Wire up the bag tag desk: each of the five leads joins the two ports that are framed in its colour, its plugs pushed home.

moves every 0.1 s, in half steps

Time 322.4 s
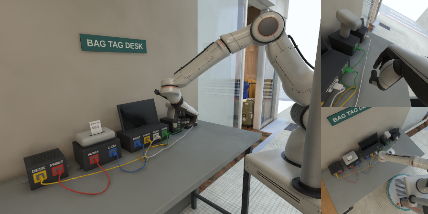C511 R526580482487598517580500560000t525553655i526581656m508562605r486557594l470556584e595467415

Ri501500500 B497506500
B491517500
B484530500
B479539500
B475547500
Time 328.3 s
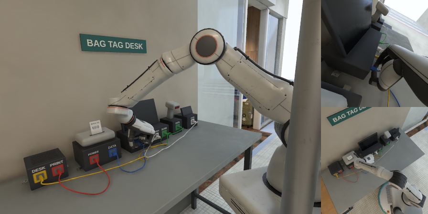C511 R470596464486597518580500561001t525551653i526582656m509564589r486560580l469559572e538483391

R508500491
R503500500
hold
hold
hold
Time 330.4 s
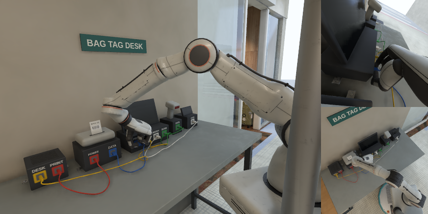C511 R469596465490597520589500546000t518553652i526582657m509564589r485561579l469559572e533490394

R483496515
hold
R486496512
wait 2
R489496512
R491496513
R492496514
hold
R492496514
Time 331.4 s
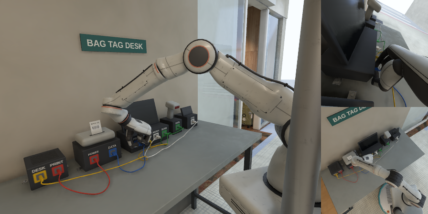C511 R469596465490597520589500545000t517553652i526582657m509564589r485561579l469559572e533490394

hold
hold
R493496516
hold
R495496517
R496496519
hold
R496496519
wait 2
R499496513499494501500
R503496508499488501500
R504496504499486499500
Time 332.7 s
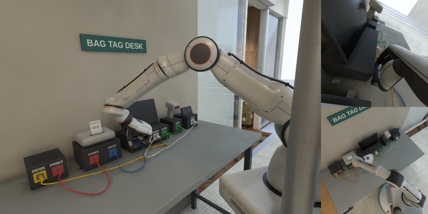C511 R469596465488597520587500550000t519552652i526581656m509564589r485561579l469559572e534488393

R507496501499484499500
R508496497497484500500
R510496493499486501500
hold
Rt506526486i506474483
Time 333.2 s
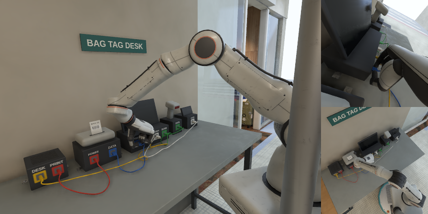C511 R470596465486597518581500559000t522551653i526581657m509564589r485561579l469559572e537484392

R507498496
R507498496500500500500
hold
R504498498
R501498501t503520490i504479488
R500498503t501507497i501492496
Rt501499500i499500500
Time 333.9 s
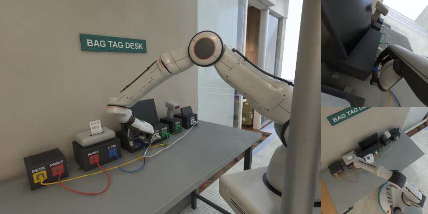C511 R470596465487598518581500559000t521551653i527582657m509564589r485561579l469559572e537485392

Rt501498500i499501500
Rt501498500i500501500
Ri500502499
R503498500t501495500i499506499m500499503r500499502l500499502
Rt502491502i499509499m500499508
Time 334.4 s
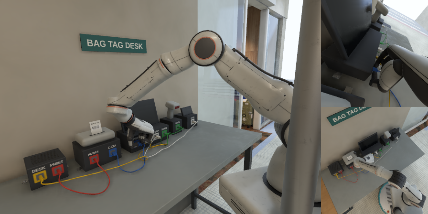C511 R470595465486597518581500559009t522545653i525588656m509563590r485560581l469559573e537485392

Rt502493501i499506500m500497510r500497508l501497507
Rt502498501m500499510r500498505l501498505
Rm499500508r501496506l501498508
Rm499501506r501497505
Rl501499505
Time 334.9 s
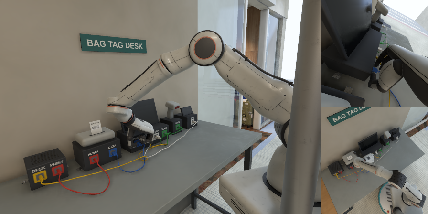C511 R470595465487597518581500559014t524541655i524592657m509561604r487555590l469555583e537484392

R501498499i500499500r500500503
R501496499
R503492497r499501502
R505486494
R511468483r500501502
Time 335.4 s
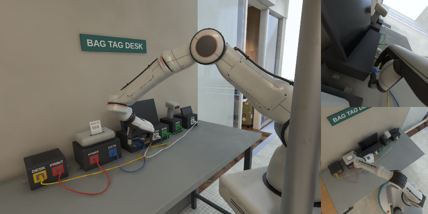C511 R470593464486597518581500559014t524541655i524592657m509561605r486556593l470555584e538483391

R510452466r500501501
R491454428
R471468393499498499500
R459478374
R458480378500498500500
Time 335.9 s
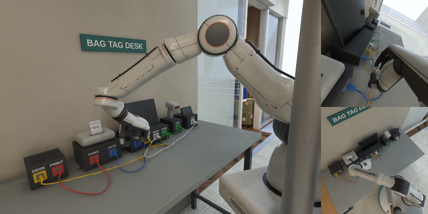C511 R464583440486597518580500560014t524542655i524592657m509561605r486557594l470555584e540478381

R464486395
R470490412
R483494445
R492498473497498500500
R498500490
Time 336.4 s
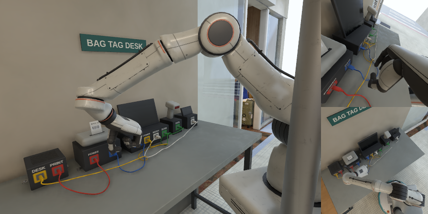C511 R459580424486597518579500561014t524542655i524592657m509561605r486557594l470555584e538478373

hold
hold
hold
R496502507t500499500i500501500
R489504514
R478510529
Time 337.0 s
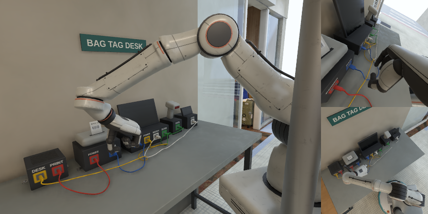C511 R457581425486598517579500561015t524541655i524593657m509562605r486557594l470555584e537480374

R466516542
R456520552i500499500
R454524558
R459528549
R471532536
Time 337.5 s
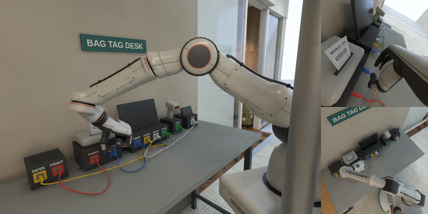C511 R447586437487598517579500561015t524540655i524593657m509562605r486557594l470555584e526492381

R485532519
R493532507
R499526501
R503520500
R503514500
